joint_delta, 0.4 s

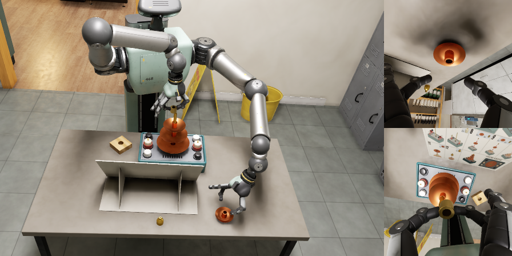R joints 138 15 -98 127 -63 39 -57, 325 -4 329, 0 -1 -100, -8 -100 0, 21, tips 0 -22 128, 23 77 145, 0 16 131, -23 85 142. L joints 86 24 -104 54 -53 28 -41, 701 120 76, 9 -50 -86, 98 19 0, 61, tips 0 40 137, 23 -102 129, 0 -38 139, -23 -102 130. Torso joints 686. Base. Camera 1428 -445 1245, -68 34 -65, 37 93 9

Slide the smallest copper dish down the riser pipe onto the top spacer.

R494471532507513498555485t500506498i500500500m500490495r500504497 Lt500500500i500500500m500500500r500499500 B500500500
